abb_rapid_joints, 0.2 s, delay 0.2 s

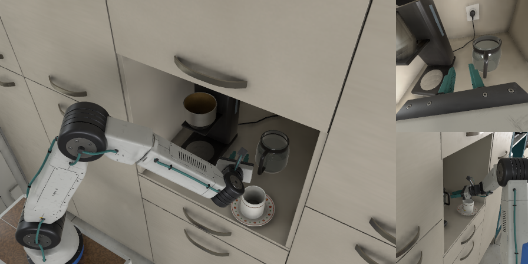R joints 56 23 109 85 61 53, 747 -438 160, 90 23 -37, 25 -97 0, 32. Camera -72 -778 1172, 60 37 -71, 52 -85 -1
MoveAbsJ [55.9,23.1,108.6,85.2,61.4,53.2], vmax, fine, tool0;
g_MoveTo 32.0;

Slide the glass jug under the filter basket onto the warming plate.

MoveAbsJ [53.6,25.7,107.0,94.0,52.3,52.2], vmax, fine, tool0;
